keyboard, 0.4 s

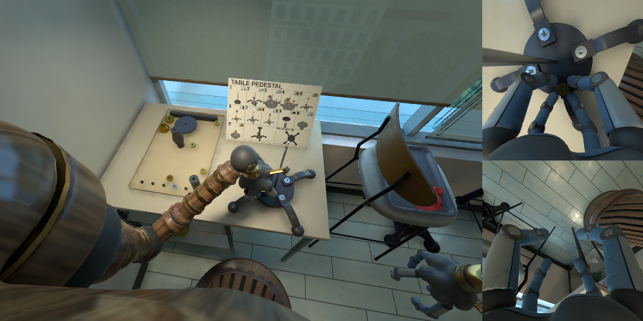R 556 769 33, 0 100 0, -95 0 31, 80, tips 0 -50 179, 50 0 179, 0 50 179, -50 0 179. L 86 768 367, 28 95 12, 73 -12 -67, 34, tips 0 27 179, 27 0 179, 0 -27 179, -27 0 179. Base. Camera 1702, 0 84 55, 100 0 0

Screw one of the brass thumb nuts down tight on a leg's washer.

R> x1 L> f1 w1 q1 x1
